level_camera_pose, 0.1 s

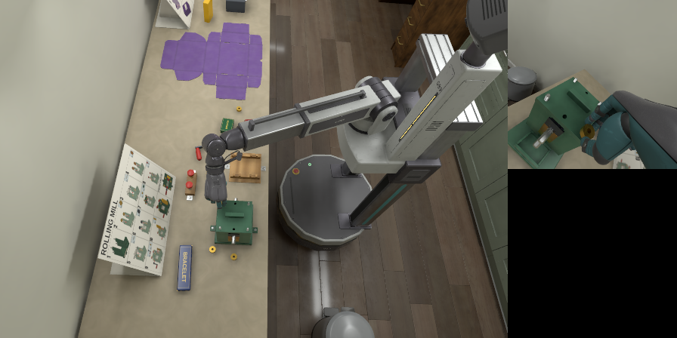R -45 1184 493, 1 100 -2, 9 -2 -100, 18, tips 15 29 122, 24 63 123, 7 61 123, -8 29 64, -17 31 56. Base. Camera 1370, 6 88 47, 100 -6 0
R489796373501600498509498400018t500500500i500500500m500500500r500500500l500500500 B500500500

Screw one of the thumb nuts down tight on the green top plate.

R489796373501600498509498400002t502511497i499496499m500494498r500500499l501500500
